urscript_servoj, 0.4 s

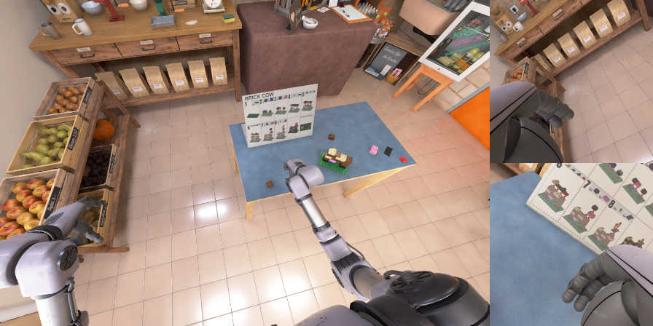R joints -6 14 106 2 -64 21, 452 -367 74, 0 0 -100, 97 -26 0, 39, tips 15 20 124, 23 74 126, 5 74 126, -11 40 66, -27 37 59. L joints 11 35 130 32 -97 22, 470 364 307, 0 0 -100, -100 0 0, 96, tips 15 12 123, 26 -105 124, 5 -106 125, -16 -106 122, -40 -102 103. Torso joints 528. Base. Head -23 62. Camera 219 -25 842, 43 -18 -88, -39 -92 0
servoj([-0.1047, 0.2431, 1.8425, 0.0268, -1.1159, 0.3612]) # right
rq_move(152) # right
set_thumb([0.015, 0.020, 0.124]) # right
set_index([0.023, 0.074, 0.126]) # right
set_middle([0.005, 0.074, 0.126]) # right
set_ring([-0.011, 0.040, 0.066]) # right
set_little([-0.027, 0.037, 0.059]) # right
servoj([0.1869, 0.6185, 2.2668, 0.5504, -1.7002, 0.3837]) # left
rq_move(0) # left
set_thumb([0.015, 0.012, 0.123]) # left
set_index([0.026, -0.105, 0.124]) # left
set_middle([0.005, -0.106, 0.125]) # left
set_ring([-0.016, -0.106, 0.122]) # left
set_little([-0.040, -0.102, 0.103]) # left
set_torso([0.528])
set_base([0.000, 0.000, 0.0000])
set_head([-0.3992, 1.0834])

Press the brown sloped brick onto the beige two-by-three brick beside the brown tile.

servoj([-0.0914, 0.0169, 1.8066, -0.0587, -1.0680, 0.1244]) # right
rq_move(147) # right
set_thumb([0.015, 0.019, 0.125]) # right
set_index([0.023, 0.075, 0.125]) # right
set_middle([0.005, 0.075, 0.125]) # right
set_ring([-0.012, 0.040, 0.066]) # right
set_little([-0.027, 0.038, 0.060]) # right
servoj([0.1863, 0.6184, 2.2670, 0.5513, -1.6992, 0.3847]) # left
set_head([-0.3966, 1.0834])
